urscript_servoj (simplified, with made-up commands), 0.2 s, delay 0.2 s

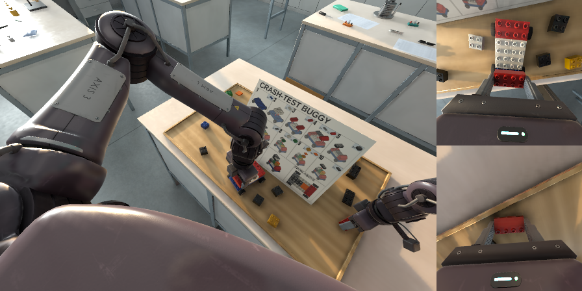R joints 89 67 -124 101 -56 -6 -103, 405 -366 26, 0 0 -100, -70 71 0, 63. L joints 99 17 -123 107 -59 0 -41, 397 50 88, 0 0 -100, -62 -78 0, 63. Torso joints 884. Base. Head 21 55. Camera 123 23 683, 53 20 -83, 36 -93 0
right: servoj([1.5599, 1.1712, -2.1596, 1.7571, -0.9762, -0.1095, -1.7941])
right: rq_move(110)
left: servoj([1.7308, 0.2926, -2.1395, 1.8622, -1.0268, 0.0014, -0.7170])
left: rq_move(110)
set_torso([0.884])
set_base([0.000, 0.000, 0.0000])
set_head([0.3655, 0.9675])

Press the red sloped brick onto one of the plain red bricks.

right: rq_move(137)
left: servoj([1.6988, 0.2967, -2.1640, 1.8463, -1.0019, -0.0280, -0.7383])
left: rq_move(138)
set_base([0.000, 0.000, -0.0001])
set_head([0.3637, 0.9674])
